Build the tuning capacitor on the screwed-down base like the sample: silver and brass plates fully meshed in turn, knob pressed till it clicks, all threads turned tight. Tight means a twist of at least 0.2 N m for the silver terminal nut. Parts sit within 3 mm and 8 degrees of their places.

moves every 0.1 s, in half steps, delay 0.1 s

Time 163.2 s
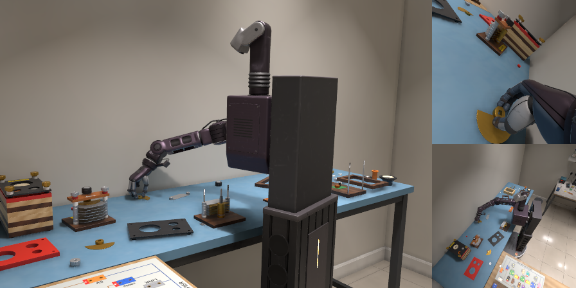C509 R422608631500600500419500441018t513522604i520552606m505553605r492534550l483532547e503547644

R523458475500486500500
R545456454500474500500e530468531
R567460436500462500500e536470535
R582460425500452500500e539474533
R591458422499448498500e539480528
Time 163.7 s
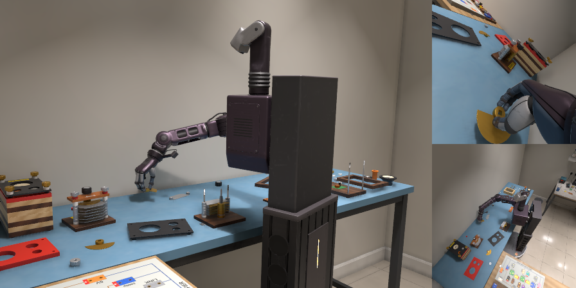C509 R435598619499600501437500422018t513522604i520552606m505553605r492534550l483532547e511539651

R597456424499448498500e537482525
R598456430499446498500e533482521
R600458433499446498500e529480518
R604456436499446498500e528480516
R607454441499446498500e523482512
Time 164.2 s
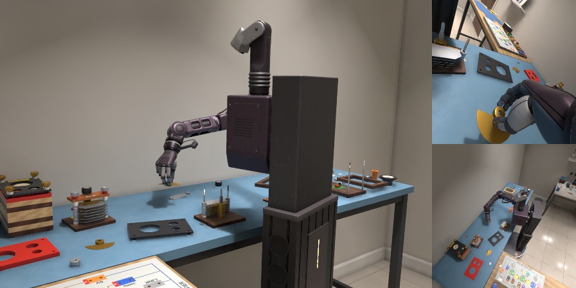C509 R461587602499600501480500402018t513522604i520552606m505553605r492534550l483532547e520534657

R607456446499446498500e523482512
R607456453499446498500e519480510
R602460457499448498500e513478506
R583466468499458498500
R559476478499470498500
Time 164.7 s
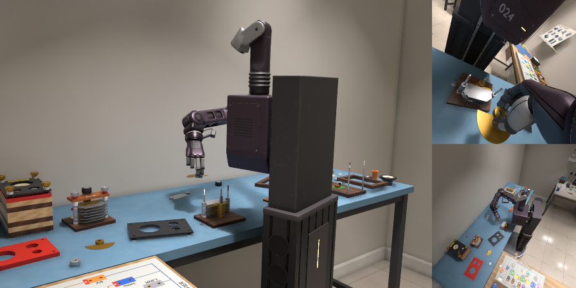C509 R487576591499600500524501403018t513522604i520552606m505553605r492534550l483532547e525529659

R531486489499484498500
hold
hold
hold
hold
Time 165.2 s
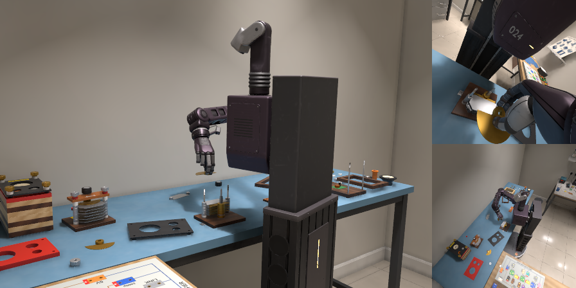C509 R491575590500600500531500405018t513522604i520552606m505553605r492534550l483532547e525528660

B499500500
B490502500
B476506500
B462510501
B457511501
B460510500
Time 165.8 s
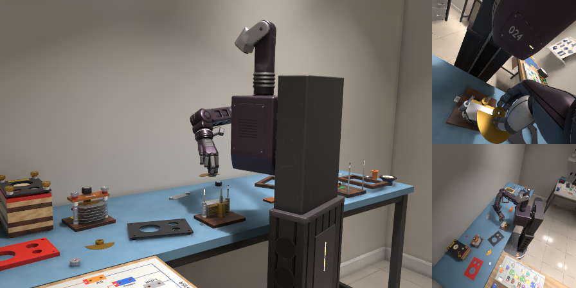C509 R498575580500600500531500405018t513522604i520552606m505553605r492534550l483532547e533528648

B474507500
hold
hold
hold
hold
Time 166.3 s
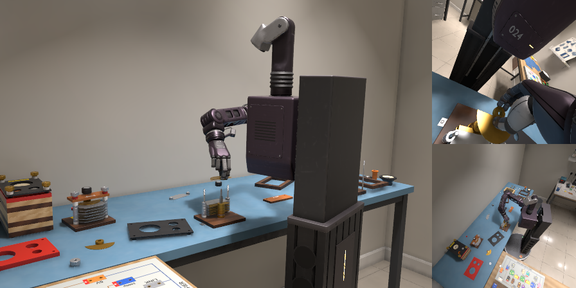C509 R503575573500600500531500405018t513522604i520552606m505553605r492534550l483532547e538528643

hold
hold
hold
R499500498
hold
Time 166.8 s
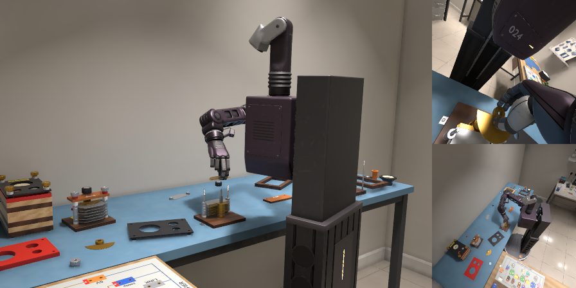C509 R504575573500600500531500405018t513522604i520552606m505553605r492534550l483532547e537528643

hold
R500520500
R501538502
R500530500
R499512498
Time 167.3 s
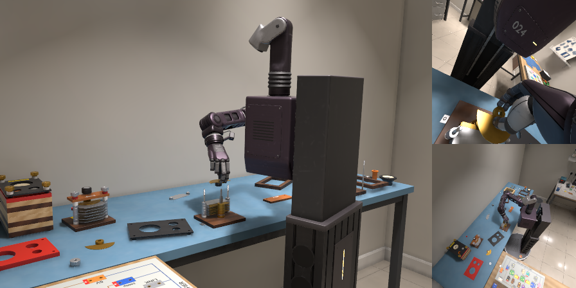C509 R504580573500600500531500405018t513522604i520552606m505553605r492534550l483532547e538532643

hold
hold
R499506498502498499500
R497514499502496496500
R497520499502496496500
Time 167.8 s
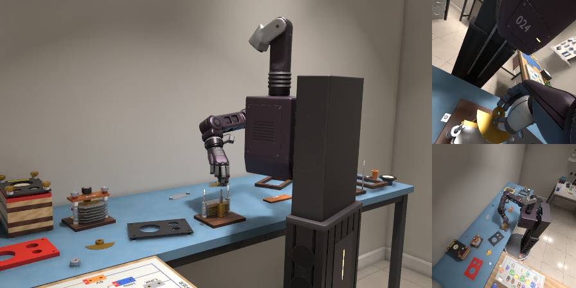C509 R504581573500600500532500405018t513522604i520552606m505553605r492534550l483532547e537532642

R499522498
R501526497
R501530497
R501532497
R499528498
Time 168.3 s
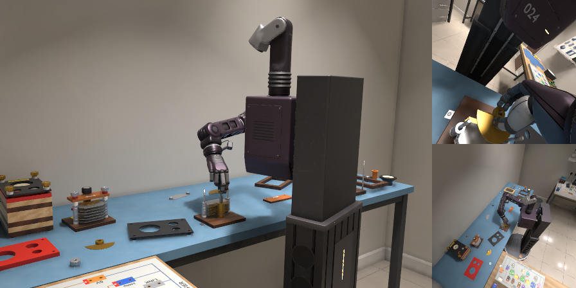C509 R504588573502600501534500406018t513522604i520552606m505553605r492534550l483532547e536537642

R499518498
hold
R501500497
hold
R501502497
R499514498
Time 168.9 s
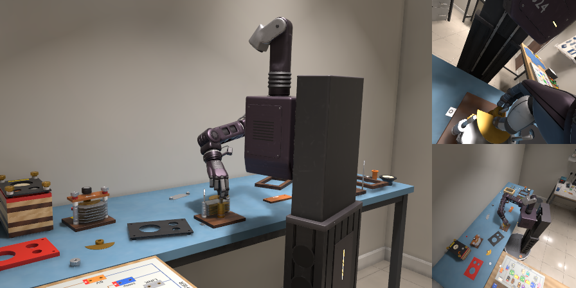C509 R504592573502600501533500406018t513522604i520552606m505553605r492534550l483532547e536539642

R499526498e499508498
R501520497
hold
hold
hold
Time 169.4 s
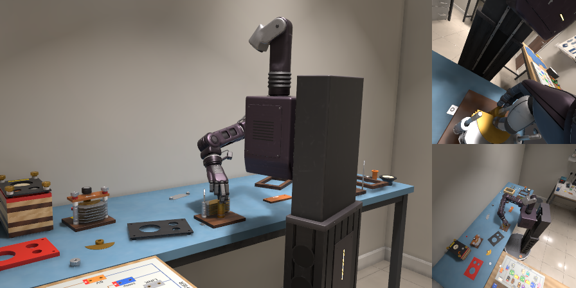C509 R504595573502600501534500406018t513522604i520552606m505553605r492534550l483532547e536540641

hold
hold
R499500498t501508498i499496499m500497499l500499501
R499502498t500502500i500499500m500499500l500500501
Rt500498500i500502500m500502500l500501500
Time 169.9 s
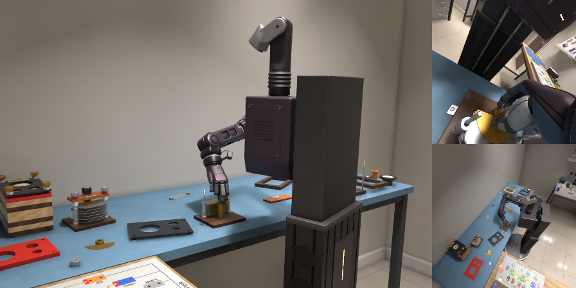C509 R504596573502600501533500406018t513522605i520553606m505553605r492534550l483532547e536540641

Rt500496500i500504500m500504500l500501500
R499498498t500494500i500509500m500508500r500500501
R499494498t500491500i500511500m500509500r500500502l500500501
R501478497t500495500i500508500r500499502
R501460497t500499500i500503499r500499502l500500502
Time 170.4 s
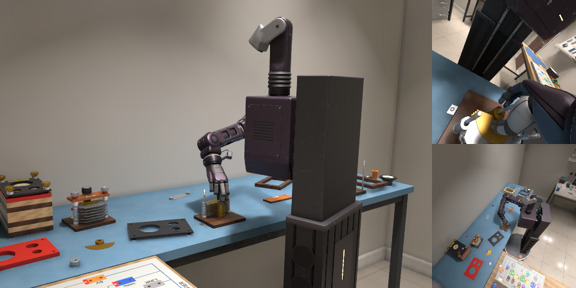C509 R503594573501600501533500406037t513514605i520564606m505563605r492534552l482532548e536539641

R501438497r500500502
R501424497r500500502
R501432497l500500501
R501452497r500500502
R499474498e502480503
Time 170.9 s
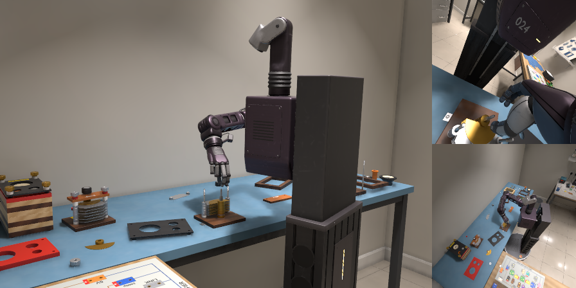C509 R504578573501600501533501406036t513515605i520564605m505564605r492533554l482532550e536531642

hold
hold
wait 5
R499500498t500499500i500501501m500499500
Rt500494501i499508502m499491496
Rt500485501i496517501m499479482
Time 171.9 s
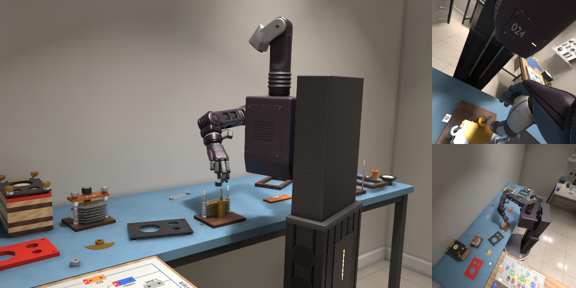C509 R503577574502600501533500406038t513514605i520566606m505562605r492533555l482532550e536529643

Rt500479499i495521498m500474466
Rt500480498i494517497m500482467
Rm501495478
Rm501498491
Rm500499495
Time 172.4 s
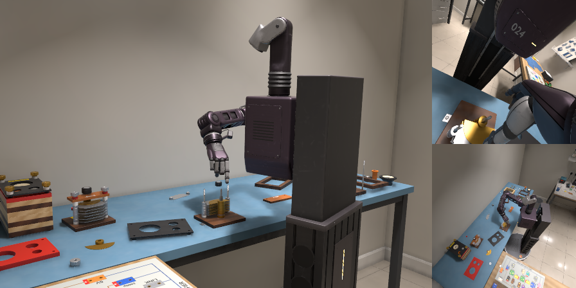C509 R503577574502600501533500406060t513490603i513589604m505537567r492533555l482532550e536529643

Rm500499496
R489504504500504500500t500508500i499492500
R470512517498514501500t500514496i499489496
R448520539498526501500t500516489i500488493
R430526558498538501500t500513487i500488487
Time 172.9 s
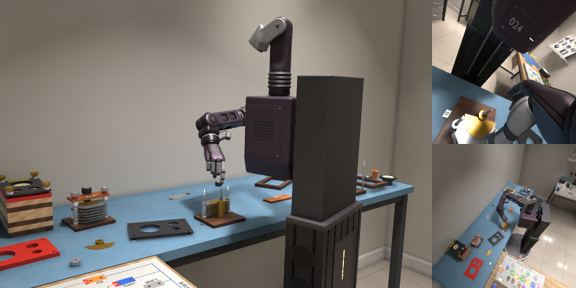C509 R498579578501600500524500403041t513503600i512577601m505536563r492533555l482532550e538531643

R419532576498544501500t501511490i501489490e516512504
R421534587498544501500t501511496i501490494e516512504
R427532594500544500500i501493499e513516502
R433532600500546500500t500508499i501492498m500500499r500501499l500501499e510516501
R441532603499544503500t500502500i500496500m500501500r500501500l500501500e507516501
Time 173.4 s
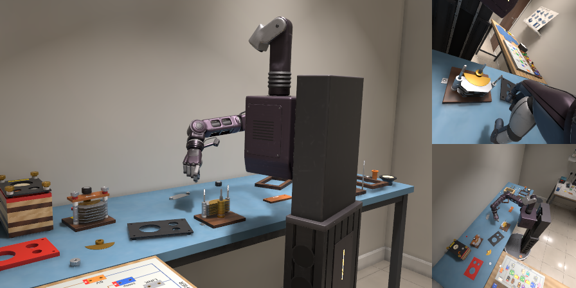C509 R478588601501600497485498401019t514518591i514562591m505536562r492534555l482533550e541535643

R449532608499544503500i500498500e504518500
R456530613499542503500r500500501l500500501e499516498
R462530616501540502500t500501499i501495499e500516496
R471530618501540502500t501513495i503485494m500500497r500500498l500500498e494516494
R478528619501540502500t500501500i500501500m500499500r499500500l501500500e489516493
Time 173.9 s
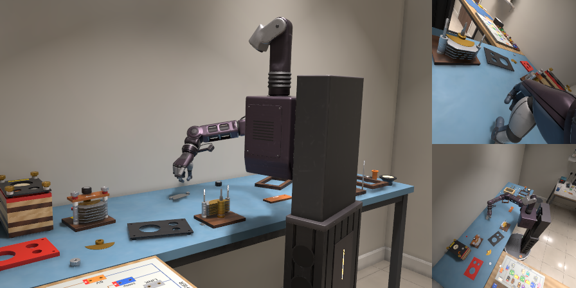C509 R467596631499600496449496414012t514521590i515555590m505537562r492534555l482533550e540540643

R486526612501536502500t500498501e482514489
R492524599501532502500i498509503m500500501r500500501l500500501
R496522574501524502500
R498524545501516502500
R498518522
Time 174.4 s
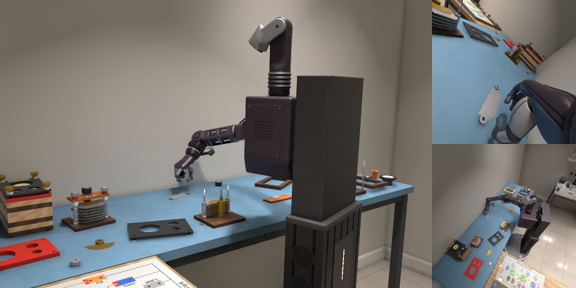C509 R465603654497600495430494429016t514519591i514560591m505537562r492534555l482533550e534544639

hold
R499500498503500501500
hold
hold
R508512491
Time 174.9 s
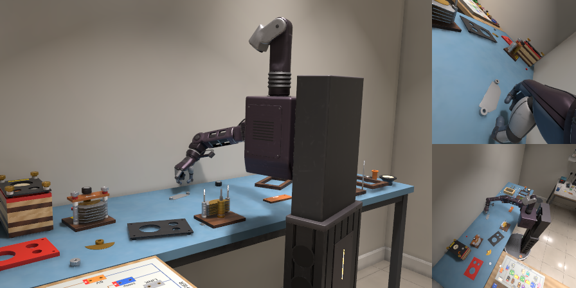C509 R465604655496600496429495430016t514519591i514560591m505537562r492534555l482533550e534545639

R516528484
R520536482500502500500
R515536487
R508532491
R504526495
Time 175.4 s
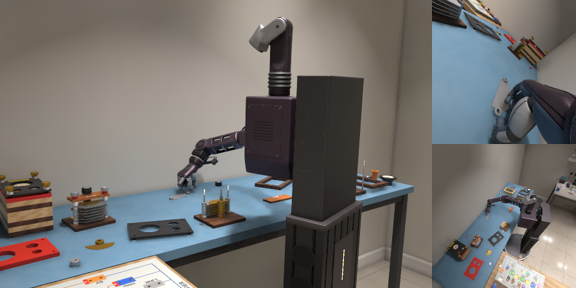C509 R468613652496600496428495430016t514519591i514560591m505537562r492534555l482533550e538549639

R502512496
hold
R501498497
hold
Rt501505500i501495500
R499500498
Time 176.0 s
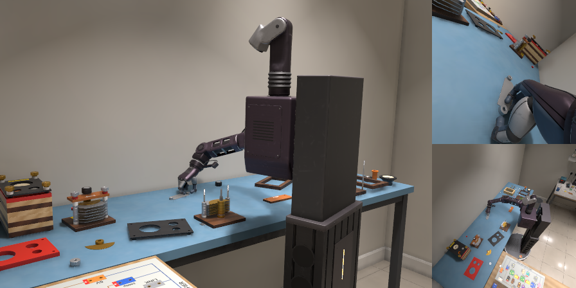C509 R469614652496600496428495430015t514520591i514559591m505537562r492534555l482533550e538550639

hold
Ri500495500
R501500497t500501500
Rt500501500i500496501
Rt500503500i501496501
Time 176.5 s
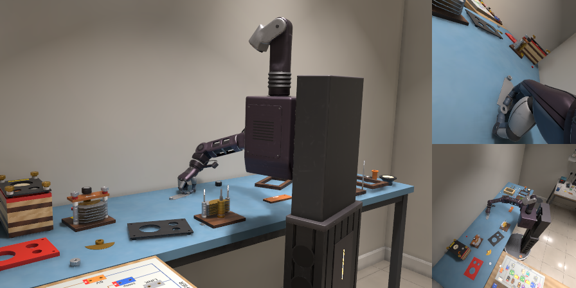C509 R468615652496600496428495430007t515525591i515552591m505537562r492534555l482533550e538550639

Ri501496501
Rt500500499i500499500
Rt500502498i500498498r500500499
Rt500505497i500496497m500500497r500500497l500500498
Rt501507497i501495497l501500498
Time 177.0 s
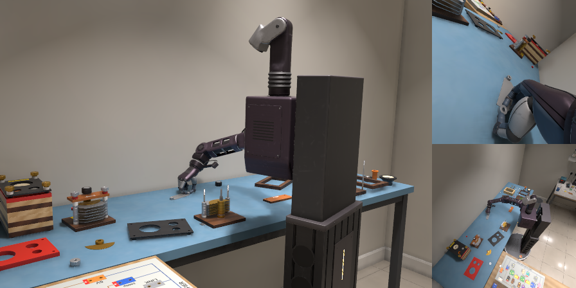C509 R468615652496600496428495430006t515525590i515550591m505537562r492534555l482533550e538550639

Ri501495498
Rm500500497r500500498l501500498
Ri501494498r500500498
Rm500500497r500500498l500500498
R501498497
Rm500500498r500500498l500500498
hold
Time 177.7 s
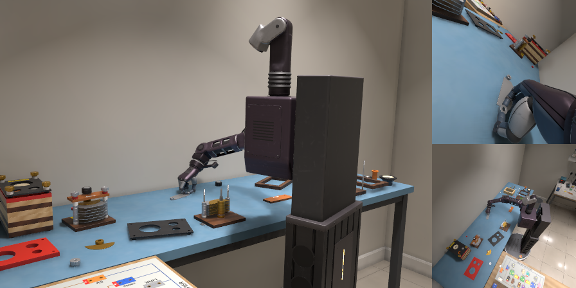C509 R469615652496600496428495430005t515526590i516550591m505537556r492534550l482533546e538550639

Rt501507498m500500498r500500498l500501498
hold
Rm500500498r500501499l501500502
Rl501500502
hold
Rl501499501
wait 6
R501484497
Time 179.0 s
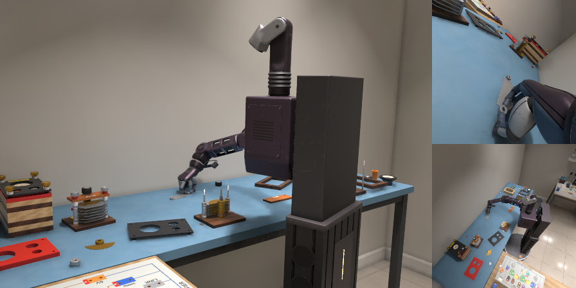C509 R469615652496600496428495430005t515526590i516550591m505537553r492535548l483533546e538550639

R503468498
R513442495500502500500e534462524
R526424492500506500500
R532424491500508500500
R531438489500508500500
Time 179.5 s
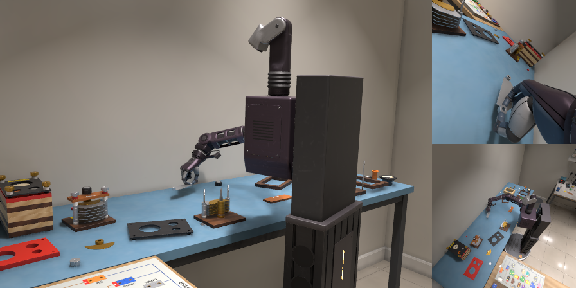C509 R473600651496600497426495433005t515526590i515550591m505537553r492535548l483533546e549541645

R518464492
hold
hold
hold
hold
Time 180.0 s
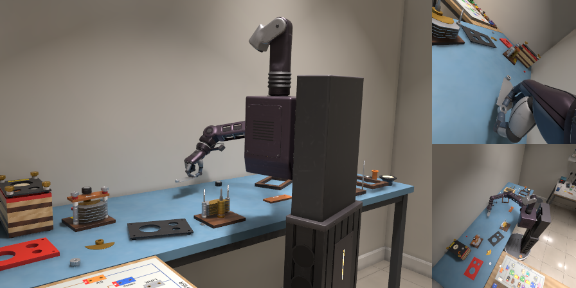C509 R475596650496600497425495434005t515526590i515550591m505537553r492535548l483533546e553539646

B495505500
B486513500
B475523500
B466531500
B459536500
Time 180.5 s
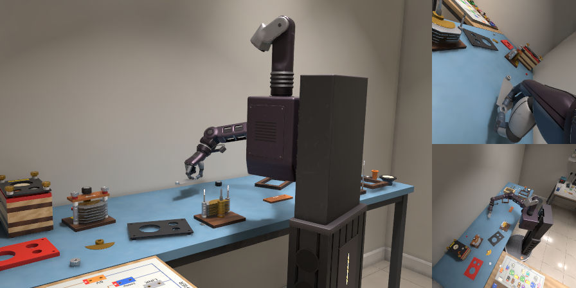C509 R477596638496600497425495434005t515526590i515550591m505537553r492535548l483533546e555539633

B454540500
B454541500
B455541500
B459538500
B464532500
